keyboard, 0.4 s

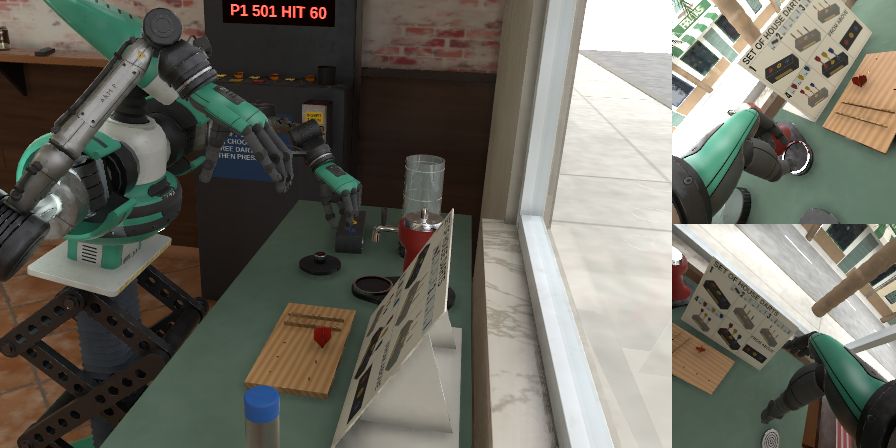R -124 263 857, 0 100 0, 99 0 -16, 96, tips 15 -12 123, 21 106 124, 4 106 125, -13 107 122, -28 104 102. L 22 502 1297, 9 99 -9, -75 12 65, 12, tips 15 -28 124, 15 -66 125, 6 -43 74, -10 -40 66, -21 -39 60. Base. Camera 669, 1 36 93, 100 -2 0

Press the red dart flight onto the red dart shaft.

L> a12 f16 s103 q2
